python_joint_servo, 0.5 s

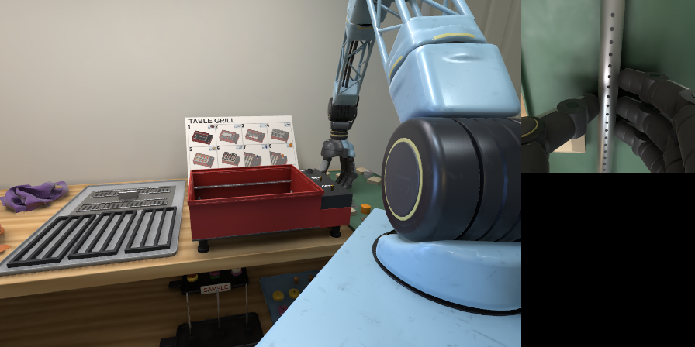R joints 57 40 -2 100 1 40 74, 427 -580 27, 0 0 -100, -68 -74 0, 14, tips 0 -20 175, 30 17 178, 0 17 177, -30 18 177. Torso joints 456. Base. Camera 66 360 372, 57 -76 -30, -80 -60 0
arm.servo_j([0.987, 0.703, -0.027, 1.742, 0.026, 0.693, 1.285])
arm.gripper.move(0.014)
arm.move_thumb(0.000, -0.020, 0.175)
arm.move_index(0.030, 0.017, 0.178)
arm.move_middle(0.000, 0.017, 0.177)
arm.move_ring(-0.030, 0.018, 0.177)
torso.move(0.456)
base.move(0.000, 0.000, 0.000)

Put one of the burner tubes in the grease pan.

arm.servo_j([0.986, 0.662, -0.026, 1.740, 0.021, 0.736, 1.262])
arm.gripper.move(0.000)
arm.move_thumb(0.000, -0.003, 0.168)
arm.move_index(0.030, 0.009, 0.175)
arm.move_middle(0.000, 0.007, 0.175)
arm.move_ring(-0.030, 0.010, 0.174)
